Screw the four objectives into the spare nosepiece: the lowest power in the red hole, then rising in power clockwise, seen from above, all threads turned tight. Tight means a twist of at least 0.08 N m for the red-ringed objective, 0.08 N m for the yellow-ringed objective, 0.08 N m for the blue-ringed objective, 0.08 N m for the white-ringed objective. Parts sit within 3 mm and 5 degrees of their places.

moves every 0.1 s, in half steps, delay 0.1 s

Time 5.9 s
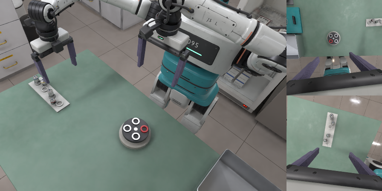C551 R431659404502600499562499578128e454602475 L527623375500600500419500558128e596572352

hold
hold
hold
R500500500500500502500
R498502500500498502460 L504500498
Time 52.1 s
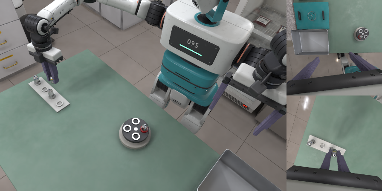C551 R422677405500600493594498467022e453607479 L583623335500600500419500558128e652584341

R599494439500398504500e501486460
R601492441500396504500e503484456
R601492439500396504500e505486448
R599494439500396504500e509486438
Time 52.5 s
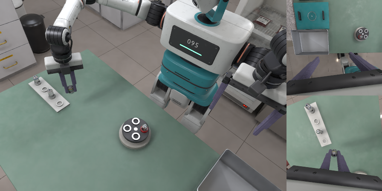C551 R445675392501600495589502545022e453604470 L583623335500600500419500558128e652584341

R599492439500396504500
R599492441502396504500
R599492441502396504500
R599492439500396502500
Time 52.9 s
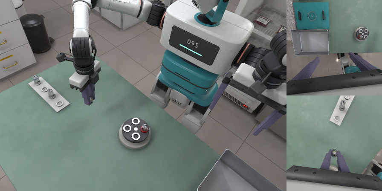C551 R467674379500600497529503596022e456601455 L583623335500600500419500558128e652584341

R599492439500396502500e533494420
R599492439500398502500e541494415
R599492439500398502500e547500415
R599494441500396502500e553504417
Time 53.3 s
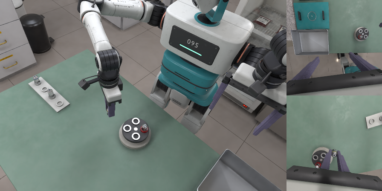C551 R490672365500600498451502587022e464601437 L583623335500600500419500558128e652584341

R591498445500394502500e553508427
R575502453500396502500
R554510467500402500500
R530524482500414500500
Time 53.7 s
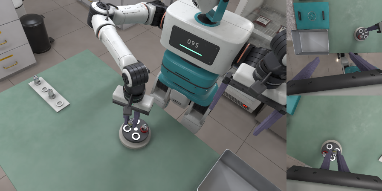C551 R510672353500600499403500524022e475602420 L583623335500600500419500558128e652584341

R512526492500434500500
R504520498500458500500
R500510500500478500500
R498504500500492500500
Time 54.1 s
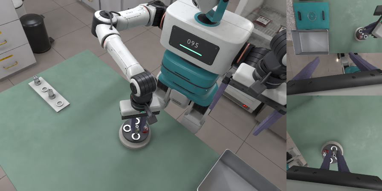C551 R514677350500600500404500473022e478607416 L583623335500600500419500558128e652584341

hold
hold
hold
hold
R502510502
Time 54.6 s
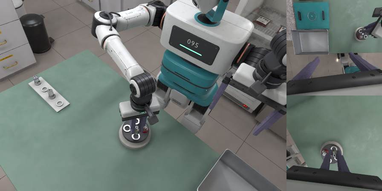C551 R514677350500600500405500470022e478607416 L583623335500600500419500558128e653584341

R502520504
R500528502
R500528500
R500524500
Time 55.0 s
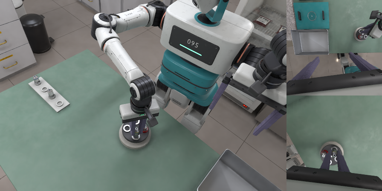C551 R514682351500600500405500470022e477609416 L583623335500600500419500558128e653584341

R500518500
R500514500
R500510500
R500506500
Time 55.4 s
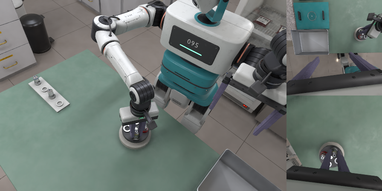C551 R514686351500600500405500470022e477612416 L583623335500600500419500558128e653584341

R498504502500508502500
R498504502500546500500e502488500
R498504502500590500500
R498504502500608500500
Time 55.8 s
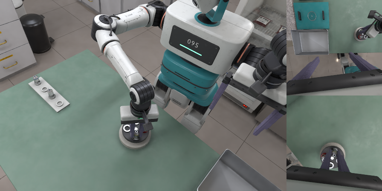C551 R514686351500600500400500494022e477611416 L583623335500600500419500558128e653584341

R498504500500612500500
R498504500500612500500
R498504500500612500500
R498504502500614500500
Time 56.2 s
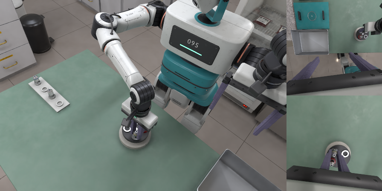C551 R514686351500600500430500571022e478609416 L583623335500600500419500558128e653584341

R498504502500614500500
R498504502500612500500e506484498
R498504502500612500500
R498504502500612500500
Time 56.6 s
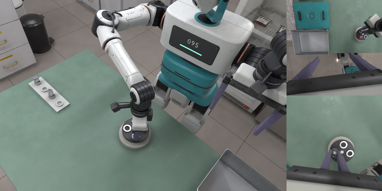C551 R514686351500600500509500600022e479606416 L583623335500600500419500558128e653584341

R496504502500612500500
R496504502500614500500
R496504502500614500500e508480500
R498502502500612500500
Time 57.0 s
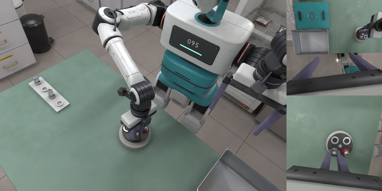C551 R514686350500600500581500558022e480604416 L583623335500600500419500558128e653584341

R498502502500612500500
R498502502500612500500
R498502504500612500500
R498502504500614500500
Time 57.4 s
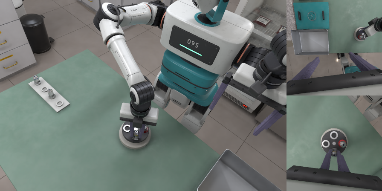C551 R514686350500600500597500477022e482599416 L583623335500600500419500558128e652584341

R498502504500614500500e514474500
R498502504500612500500
R498502504500612500500
R498502504500612500500
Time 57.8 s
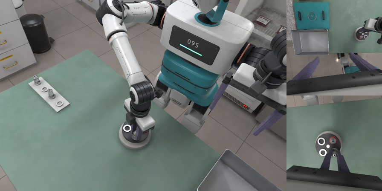C551 R514686350500600500546500411022e485595415 L583623335500600500419500558128e652584341

R498502504500612500500
R498502502500612500500
R498502502500606500500
R498502502500566500500
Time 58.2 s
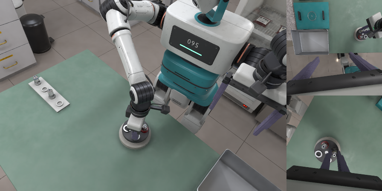C551 R514686351500600500463500407022e488590415 L583623335500600500419500558128e652584341

R498502502500522500500
hold
hold
R498504502500500500514
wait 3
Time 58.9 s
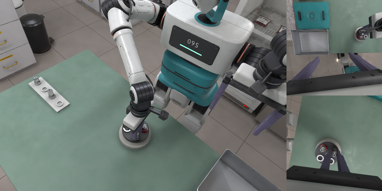C551 R514686351500600500446500416022e490589415 L583623335500600500419500558128e653584341

hold
hold
R502498500500492500500
R500496500500478500500
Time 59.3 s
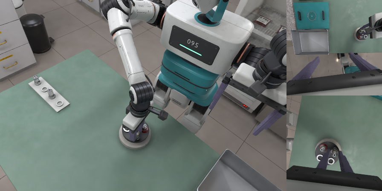C551 R514687351500600500446500416036e489589415 L583623335500600500419500558128e652584341

R500498500500452500500
R500500500500420500500
R500500500500400500500
R500500498500396500500
